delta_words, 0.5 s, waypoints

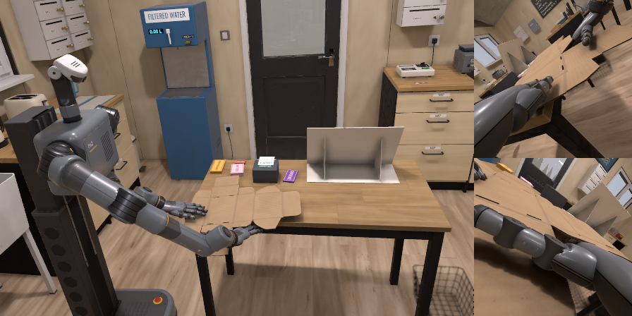R -67 983 1174, 8 97 22, 58 -22 78, 96, tips 124 3 33, 33 143 97, 6 153 101, -22 144 97. L -309 958 1323, 24 97 4, -95 24 -18, 28, tips 58 -104 74, 33 -143 96, 6 -153 102, -22 -145 96. Base. Camera 1725, -4 44 90, 100 8 0

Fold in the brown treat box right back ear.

R right 0 tipaway 0t500498499i500501499r500500501 L left 1 up 8 away 1 tipnear 1 ccw 1 tipleft 3 close 11t500500500i500500500m500522519r500500500 B500500500
